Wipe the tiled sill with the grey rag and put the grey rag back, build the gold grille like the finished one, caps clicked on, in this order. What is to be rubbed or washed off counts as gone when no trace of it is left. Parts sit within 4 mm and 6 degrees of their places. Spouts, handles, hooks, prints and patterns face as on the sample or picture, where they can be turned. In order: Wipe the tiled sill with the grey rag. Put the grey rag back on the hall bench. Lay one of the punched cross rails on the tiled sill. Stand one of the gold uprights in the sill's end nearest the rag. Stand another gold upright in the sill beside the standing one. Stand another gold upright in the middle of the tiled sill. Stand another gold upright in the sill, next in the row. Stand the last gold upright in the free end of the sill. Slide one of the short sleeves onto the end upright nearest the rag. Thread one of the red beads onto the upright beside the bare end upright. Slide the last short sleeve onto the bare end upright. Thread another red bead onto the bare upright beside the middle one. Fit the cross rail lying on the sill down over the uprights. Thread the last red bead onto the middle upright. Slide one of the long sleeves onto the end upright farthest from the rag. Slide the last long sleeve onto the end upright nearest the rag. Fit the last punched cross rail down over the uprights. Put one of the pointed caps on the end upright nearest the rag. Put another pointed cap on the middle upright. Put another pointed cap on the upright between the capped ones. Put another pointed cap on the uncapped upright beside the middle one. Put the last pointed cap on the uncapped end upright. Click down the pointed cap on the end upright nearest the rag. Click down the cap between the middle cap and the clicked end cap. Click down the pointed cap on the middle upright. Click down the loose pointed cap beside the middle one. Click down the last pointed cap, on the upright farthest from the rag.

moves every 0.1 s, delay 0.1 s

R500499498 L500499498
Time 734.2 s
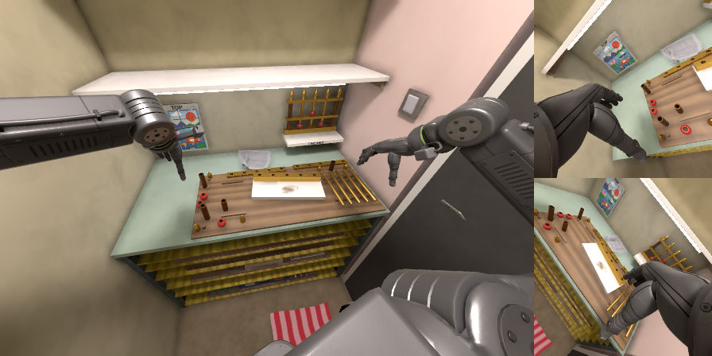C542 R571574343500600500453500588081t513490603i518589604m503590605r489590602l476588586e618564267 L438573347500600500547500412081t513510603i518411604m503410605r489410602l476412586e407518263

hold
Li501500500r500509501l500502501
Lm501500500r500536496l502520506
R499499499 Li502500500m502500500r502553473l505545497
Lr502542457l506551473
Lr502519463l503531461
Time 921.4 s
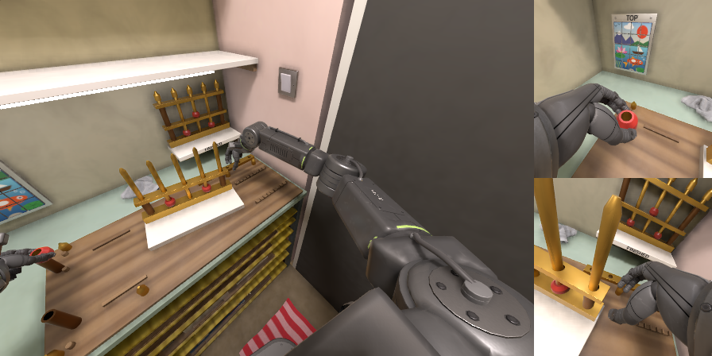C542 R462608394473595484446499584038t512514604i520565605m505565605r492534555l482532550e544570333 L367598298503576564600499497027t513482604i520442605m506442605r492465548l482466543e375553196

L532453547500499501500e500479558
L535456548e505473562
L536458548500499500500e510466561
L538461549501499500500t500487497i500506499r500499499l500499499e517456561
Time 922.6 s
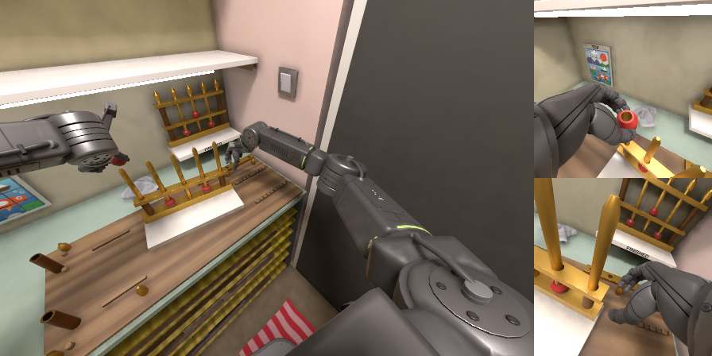C542 R462608394473595484446499584038t512514604i520565605m505565605r492534555l482532550e544570332 L400566344500577564600499501028t512482604i521442605m506442605r492464547l482465542e396518251

L547503547501499501500e555506549
L541512539501499500500
L532518530501499500500
L521520519
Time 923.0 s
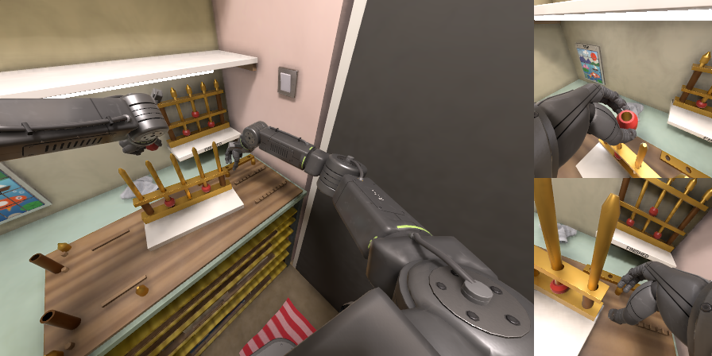C542 R462608394473595484446499584038t512514604i520565605m505565605r492534555l482532550e544570332 L416565362498577564600500503028t512482604i521442605m506442605r492464547l482465542e413517266

L512517510
L505511503
hold
hold
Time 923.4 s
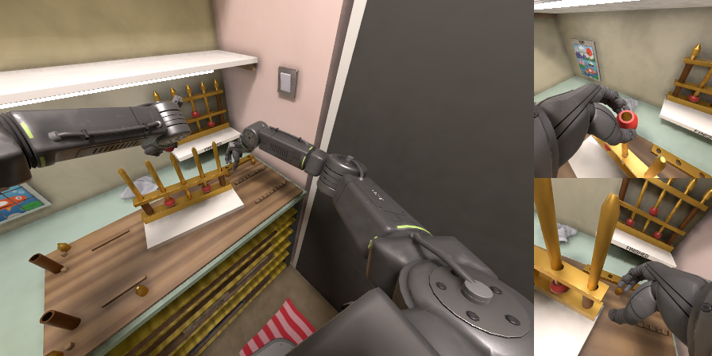C542 R462608394473595484446499584038t512514604i520565605m505565605r492534555l482532550e544570332 L422570368498576564600500504028t512482604i521442605m506442605r492464547l482465542e418522271

hold
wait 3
L499499498
L498499497
hold
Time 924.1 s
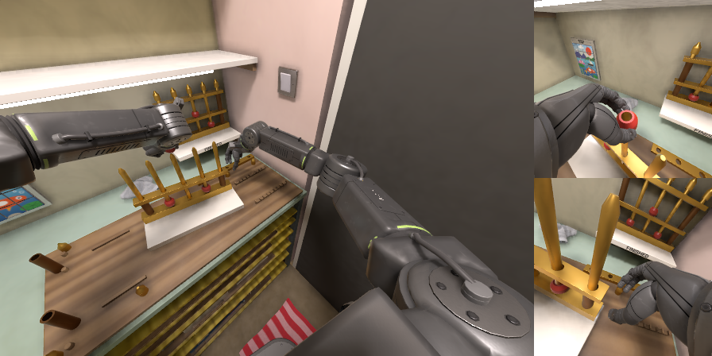C542 R462608394473595484446499584038t512514604i520565605m505565605r492534555l482532550e544570332 L422571368498576565600500504028t512482604i521442605m506442605r492464547l482465542e418523272

hold
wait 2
L499503499498500500500
L499508498497500500500
L499513498497500500500
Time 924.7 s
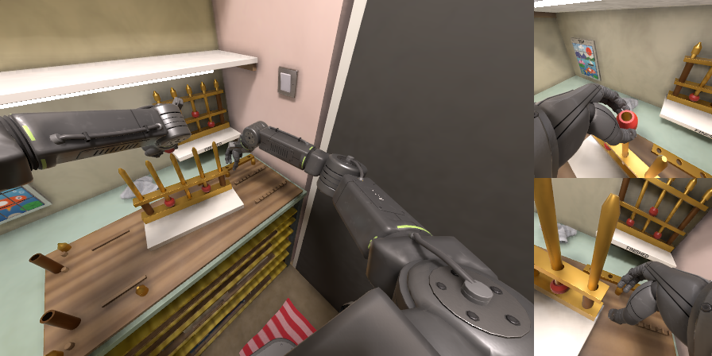C542 R462608394473595484446499584038t512514604i520565605m505565605r492534555l482532550e544570332 L422571368498577564600500504028t512482604i521442605m506442605r492464547l482465542e418523272

L499517498
L499521498
L500526498499500500500t502486497m499508497e503513507
L500536499e504518509
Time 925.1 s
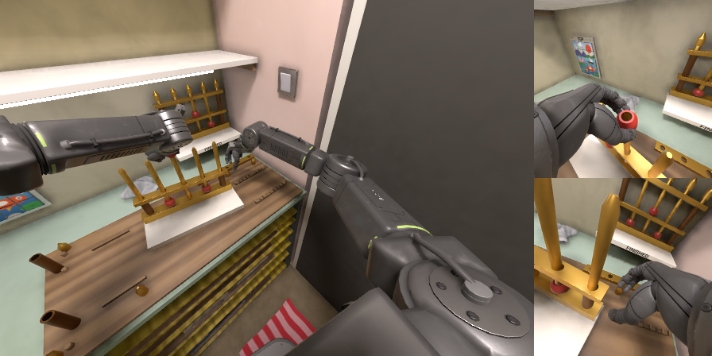C542 R462608394473595484446499584038t512514604i520565605m505565605r492534555l482532550e544570332 L421576368498578562600500504028t512482604i521442605m506442605r492464547l482465542e418525273

L500547499e504524510
L500554498e502532511
L499555498e499539510
L500548498e498539508
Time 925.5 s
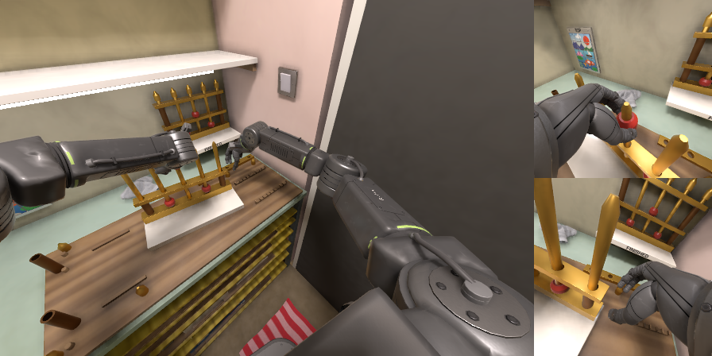C542 R462608394473595484446499584038t512514604i520565605m505565605r492534555l482532550e544570332 L421588368498579561600500504027t513482604i521442605m505442605r492464547l482465542e419532275

L500538498e498535506
L500527498e497528502
L500518498e499522503
L500511498
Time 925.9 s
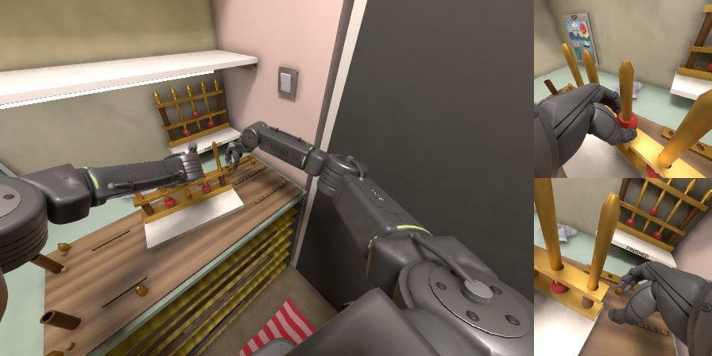C542 R462608394473595484446499584038t512514604i520565605m505565605r492534555l482532550e544570332 L422604368498579561600500504027t513482604i521442605m505442605r492464547l482465542e418542277

hold
Lt500486497
hold
hold
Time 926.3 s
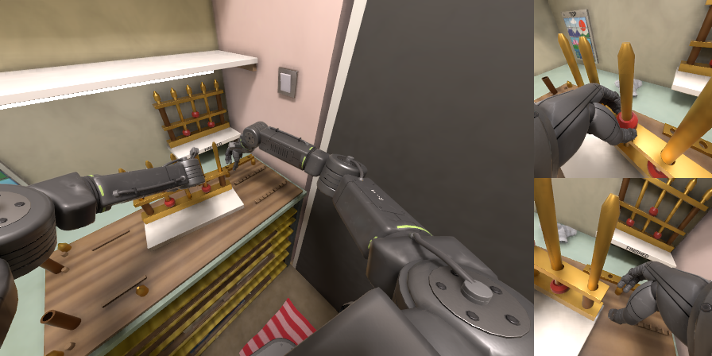C542 R462608394473595484446499584038t512514604i520565605m505565605r492534555l482532550e544570332 L422606368498579562600500504027t513482604i521442605m505442605r492464547l482465542e417545277

R501494496500501500500 L499500498t500493499i499503500m500504499
R502489492500502500500 Lt501500500i499500500m500501500
R507484481500503501500 Lt500501500i500499500m500499500
R513483467500505501500 Lt500501500i500498500m500498500
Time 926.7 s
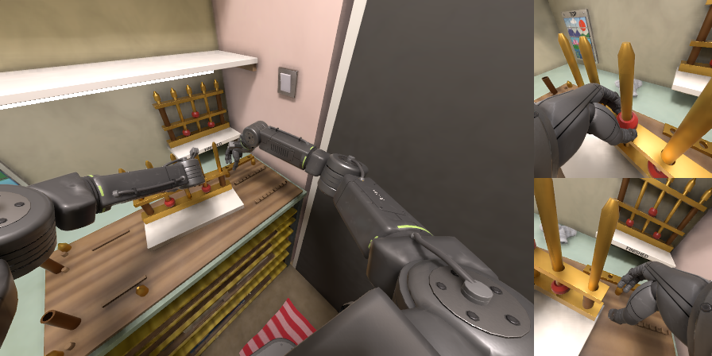C542 R462607393473595484447499585038t512514604i520565605m505565605r492534555l482532550e545570332 L421607368498579562600500504029t513483605i520442606m505442605r492464547l482465542e417545277

R518488452499506501500 Lt500501500i500498500m500497500
R522495442499507501500 L500498497t500502500i500497500m500497500
R523502436499508500500 L500497492t499506500i500493500m500493500r500500502l500500501
R523507433498508500500 L500495485t499504500r500501503l500501504
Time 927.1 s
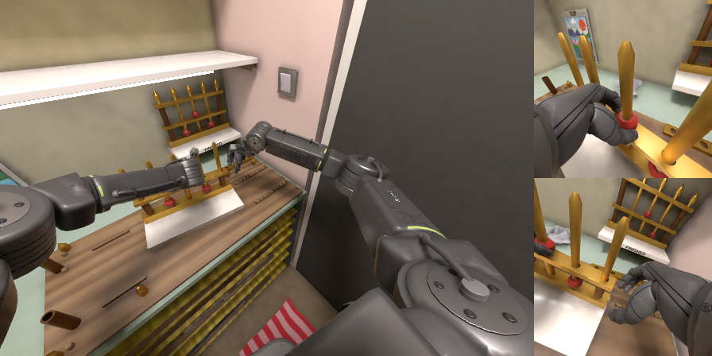C542 R467603381471595486452498588038t512514604i520565605m505565605r492534555l482532550e558570331 L421607367498579561600500504033t513485605i520439606m505439605r492464547l482465542e417545277

R522510432498508501500e539504486 L500491473r500502506l500501503
R522511432499507501500 L499486463r500501505l501501505
R522511433499507501500 L494476454
R521510436499507500500 L488466450r500500502l501501503e468466471
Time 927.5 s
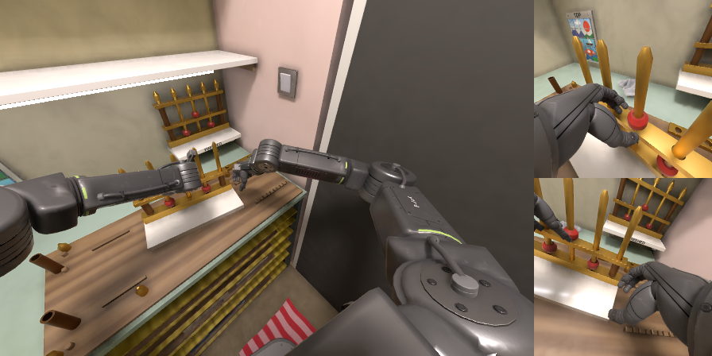C542 R474606361469594488460499592038t512514604i520565605m505565605r492534555l482532550e571572326 L422604361498579562600500504043t513489605i520433606m505433605r492466552l482467546e412542274

R518507443499506500500 L481457450r500500502e471454465
R515505452499505500500 L476452453l500500501e473452460
R511503465499504500500 L472451456e473457456
R507502476 L471452458e477459454
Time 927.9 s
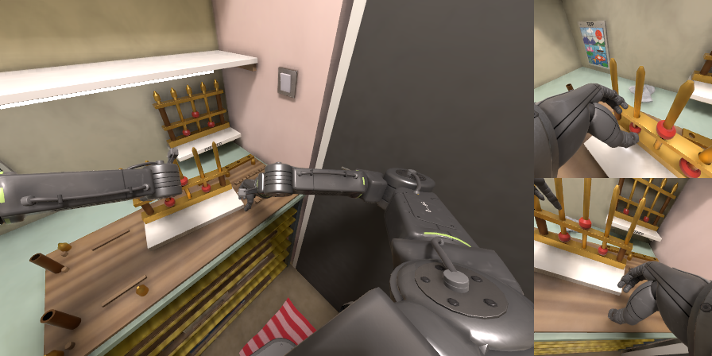C542 R480608343467594490467499594038t512514604i520565605m505565605r492534555l482532550e579573323 L417592346498578562600500503043t513489605i520433606m505433605r492466555l482467549e402529264

R504501486 L473458462e484462457
L478465467e488470462
R501500496 L484474475
L490482482
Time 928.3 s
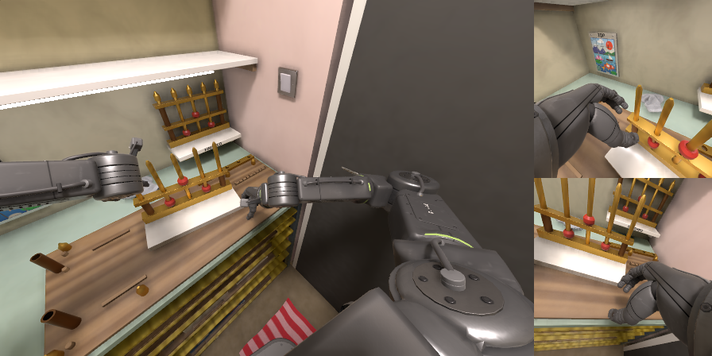C542 R483609337467594490469499595038t512514604i520565605m505565605r492534555l482532550e580574322 L409579334498579562600500503043t513489605i520433606m505433605r492466555l482467550e396517250

L494490490
hold
hold
hold
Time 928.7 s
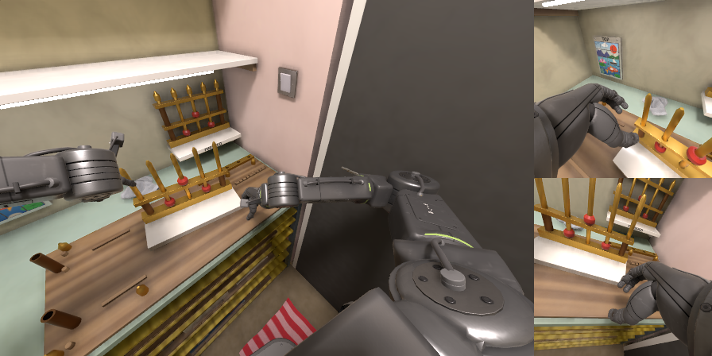C542 R483609337467594490469500595038t512514604i520565605m505565605r492534555l482532550e580574322 L406575330498579562600500503043t513489605i520433606m505433605r492466555l482467550e394514244

hold
B503502504
B513509516
B525518533
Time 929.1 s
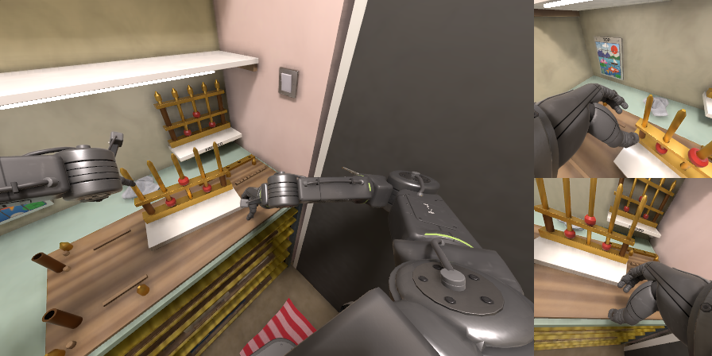C542 R482609337467594490469499595038t512514604i520565605m505565605r492534555l482532550e580574321 L406574330498579562600500504043t513489605i520433606m505433605r492466555l482467550e393514245

B536526547
B542531554
B542532555
B537529550
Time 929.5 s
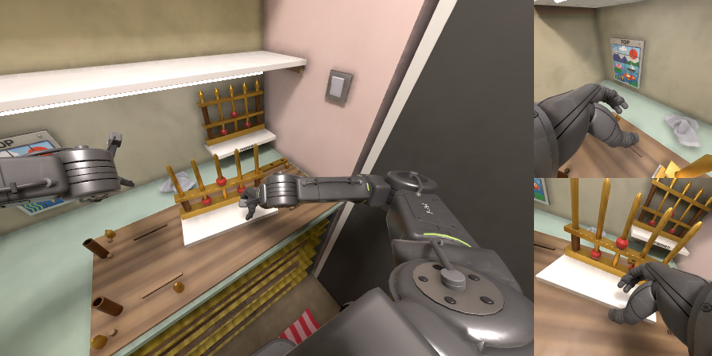C542 R482609337468594489469500595038t512514604i520565605m505565605r492534555l482532550e585574318 L405575330498579561600500504043t513489605i520433606m505433605r492466555l482467550e397514244

B529522539
B517512522
hold
hold
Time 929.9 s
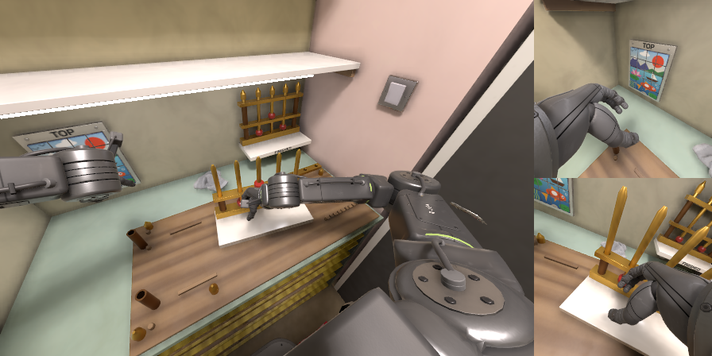C542 R484609336468594490469500595038t512514604i520565605m505565605r492534555l482532550e583573321 L407575329498579562600499503043t513489605i520433606m505433605r492466555l482467550e396513243

hold
hold
hold
hold
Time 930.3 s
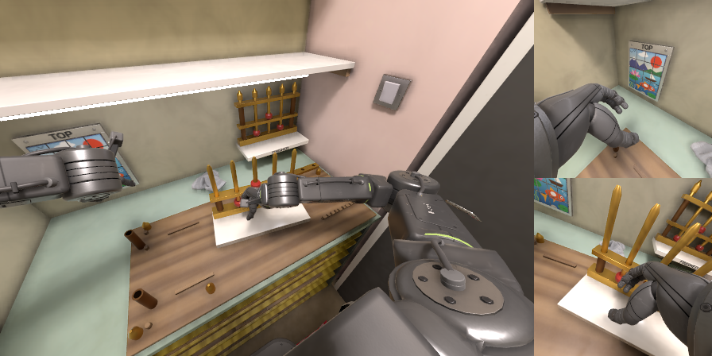C542 R482609337467594490469500595038t512514604i520565605m505565605r492534555l482532550e580574322 L406574330498579562600500504043t513489605i520433606m505433605r492466555l482467550e393514244

hold
hold
hold
hold
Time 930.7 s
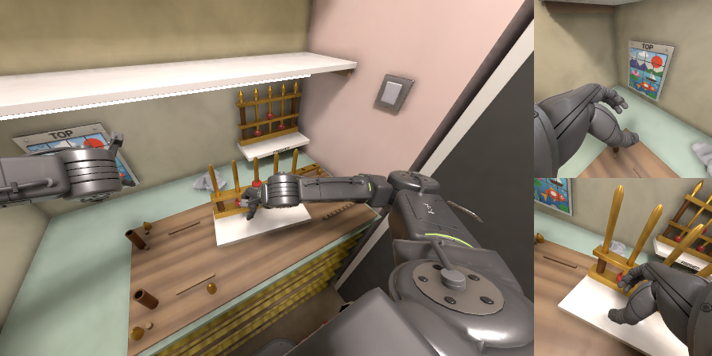C542 R483609337467594490469500595038t512514604i520565605m505565605r492534555l482532550e580574322 L406574330498579562600500504043t513489605i520433606m505433605r492466555l482467550e394514244

hold
R496497495500499500500
R491494490500498501500t501505500i500498500m500498500
R479495480499495502500t500501500i499500500m500499500
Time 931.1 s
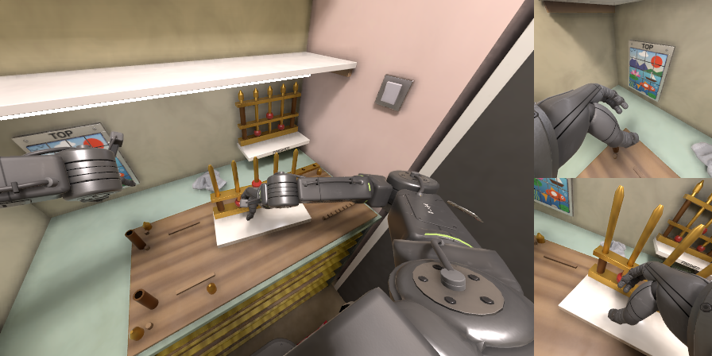C542 R482609337467594490469500595038t512514604i520565605m505565605r492534555l482532550e580574322 L406574330498579561600500504043t513489605i520433606m505433605r492466555l482467550e394514244

R468499470499493502500i500499500e470508512
R457503461498491503500e459503517
R450505455498490504500e451495521
R447506452498490504500e445495520
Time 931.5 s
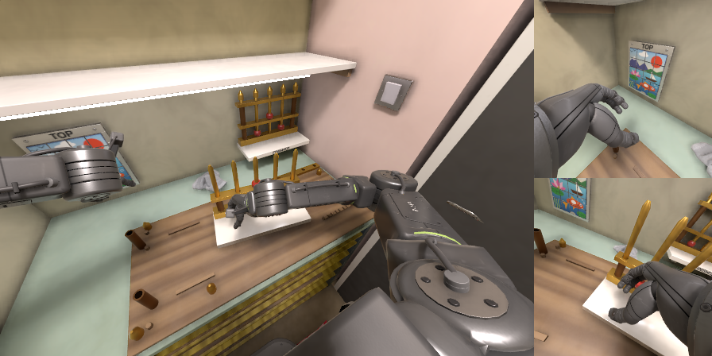C542 R472609327466593486461500592036t513515604i520564605m505564605r492534555l482532550e572576325 L406575330498579561600500504043t513489605i520433606m505433605r492466555l482467550e394514244

R446507451498489504500e440495517
R446506451498489504500e438498512
R446505451497489504500e438503506
R446504451497488504500e439508500
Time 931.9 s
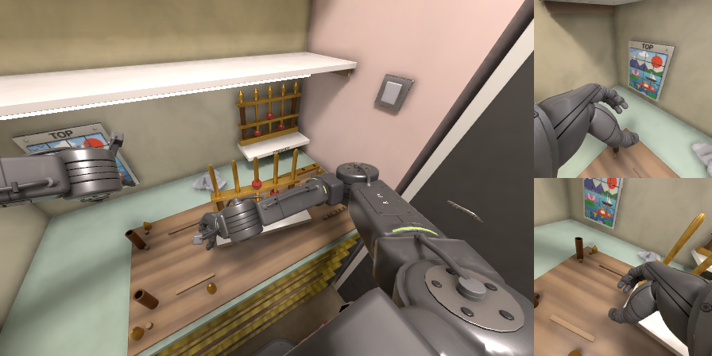C542 R454611312464591479451500587036t513515604i520563605m505564605r492534555l482532550e554574331 L406574330498579561600500504043t513489605i520433606m505433605r492466555l482467550e394514244

R445503452497488504500e440512495
R445503453498488504500e440512490
R447503455498489504500e443512487
R453503460498490504500e451509486
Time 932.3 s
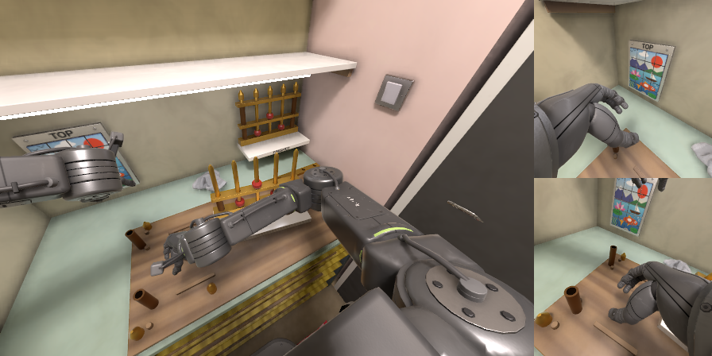C542 R437612296464589472440501580036t513515604i520563605m505564605r492534555l482532550e534577330 L406574330498579561600500504043t513489605i520433606m505433605r492466555l482467550e394514244

R461504466498492504500
R472505475498494503500
R482506484499496502500
R491505491
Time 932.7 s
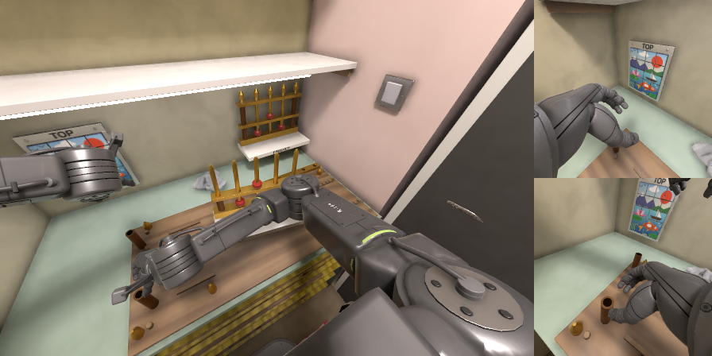C542 R426614286464587467434500575036t512515604i520563605m505564605r492534555l482532550e520580326 L406574330498579562600500504043t513489605i520433606m505433605r492466555l482467550e394514244

hold
R500501499500499501500
hold
hold
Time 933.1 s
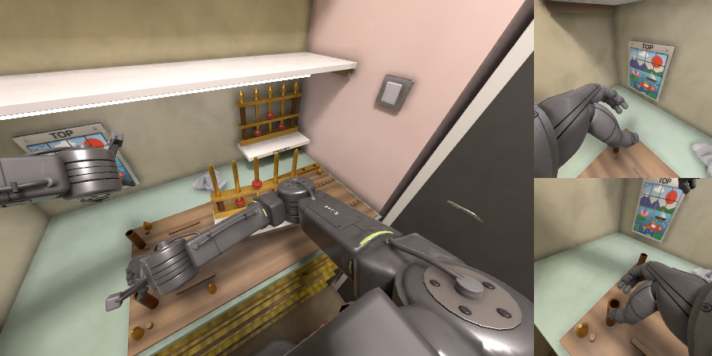C542 R423615284464587466432500573036t512515604i520563605m505564605r492534555l482532550e518581324 L406574330498579562600500504043t513489605i520433606m505433605r492466555l482467550e394514244

hold
R501505499
R500511498
R500519497
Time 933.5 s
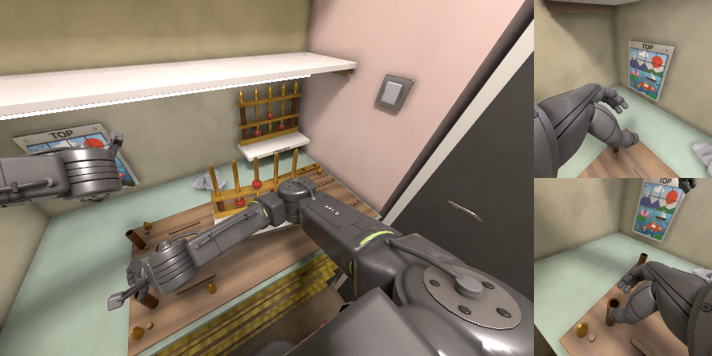C542 R423616284463587466432500573036t512515604i520563605m505564605r492534555l482532550e518582324 L406574330498579562600500504043t513489605i520433606m505433605r492466555l482467550e394514244

R499523496
R499522496
R500518497
R501511498e500504498
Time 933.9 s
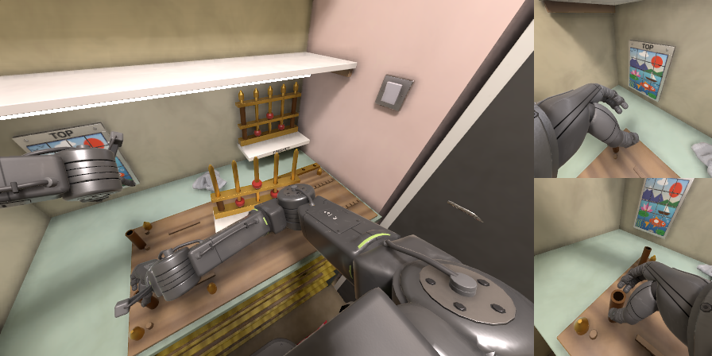C542 R422623283464587466432500573036t512515604i520563605m505564605r492534555l482532550e519586322 L406574330498579562600500504043t513489605i520433606m505433605r492466555l482467550e394514244

hold
hold
Rt500502500i500497500m500497500
Rt500508500i500492500m500492500
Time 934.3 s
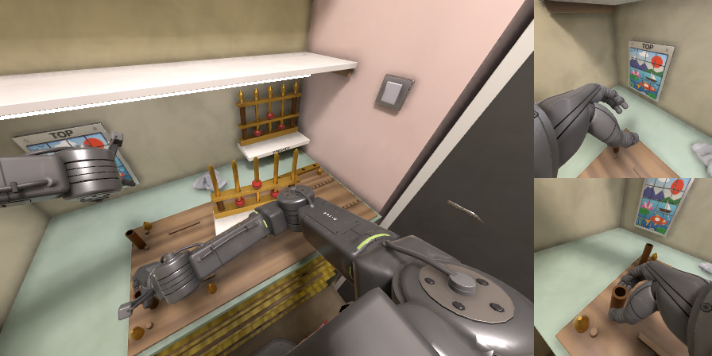C542 R422625283463587466432500573036t512515604i520563605m505564605r492534555l482532550e519587322 L406574330498579562600500504043t513489605i520433606m505433605r492466555l482467550e394514244

Rt500502500i500499500m500499500
Rt500507499i499498499m500498499r500500499
Rt500503500i500496500m500496500r500499500
Rt500504500i500496500m500496500r500500501
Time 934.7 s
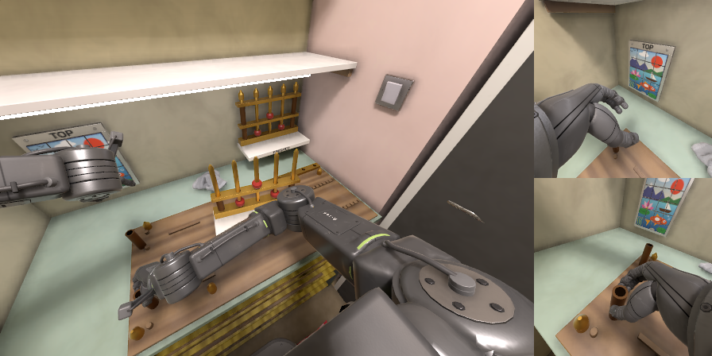C542 R422625283463587466432500573025t513521604i520559605m505559605r492534555l482532550e519586322 L406574330498579562600500504043t513489605i520433606m505433605r492466555l482467550e394514244

Rt500503500i500497500m500496500r500500501
Rt500502500i499500500m500499500
Rt501507498i499497499m500498499r500500498l500501499
Rt501512497i499495499m500496498l500500498
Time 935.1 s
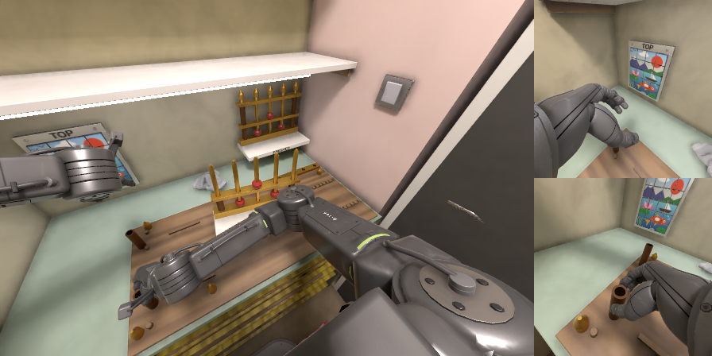C542 R422625283463587466432500573021t513522605i520556605m505556605r492534556l482532550e519586322 L406574330498579562600500504043t513489605i520433606m505433605r492466555l482467550e394514244

R501499499t501512496i500494498m500495498r500500497
R501493499t501512496i500493498m500494498l501500498
R503485500t501511497r500500498l501501498
R512476507r500500498
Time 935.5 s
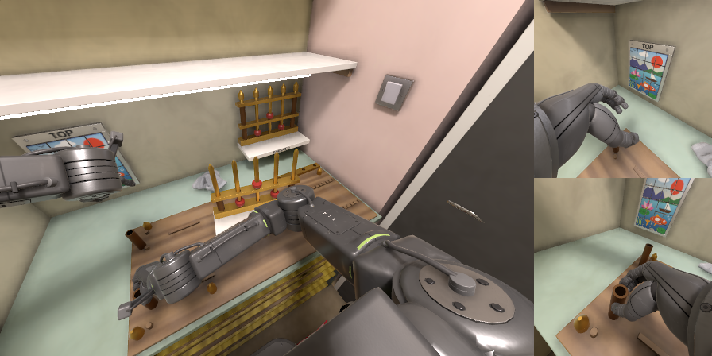C542 R423624283464587466432500573019t513524604i520556605m505555605r492534553l483533547e519586322 L406574330498579562600500504043t513489605i520433606m505433605r492466555l482467550e394514244

R524469516r500500498l500500498e523480517
R539467526e541476522
R549467533t501512497r500500498l500500498e554473523
R556469537e565472520
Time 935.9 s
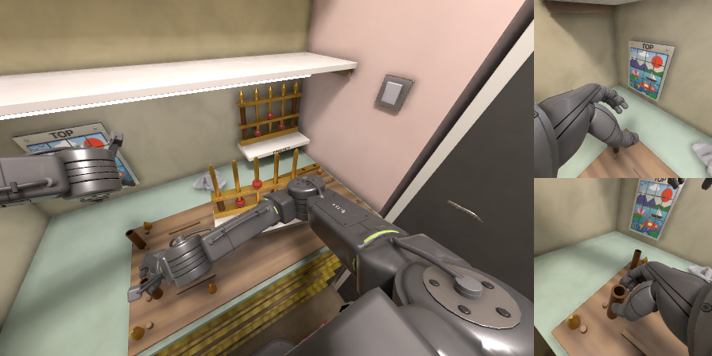C542 R430615289463587466432500573018t513524604i520556605m505554604r492534551l482533545e525582326 L406574330498579562600500504043t513489605i520433606m505433605r492466555l482467550e394514244

R558470540r500501498e570471515
R558470541e574469509
R557470542e574469502
R556470543e576467496
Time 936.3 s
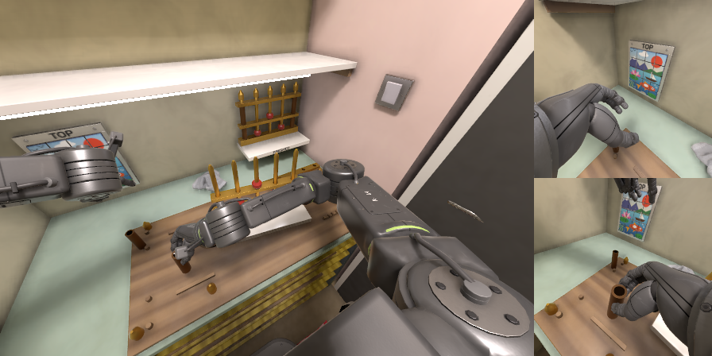C542 R448606302463587466432500573018t512525604i520556605m505554604r492534549l482533544e545573332 L406574330498579562600500503043t513489605i520433606m505433605r492466555l482467550e394514244

R556470543r500501499l500501499e573467489
R556469544e570469482
R555469544e567471477
R554468545
